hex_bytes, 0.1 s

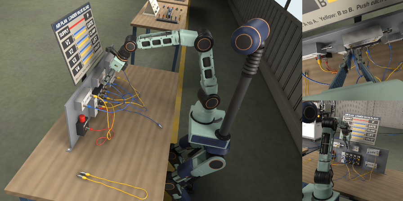R -181 705 1117, -47 88 9, 16 -1 99, 12. Base. Camera 955, 6 59 81, 99 -11 0

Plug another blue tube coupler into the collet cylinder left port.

8167FF800800800800FFF800800800
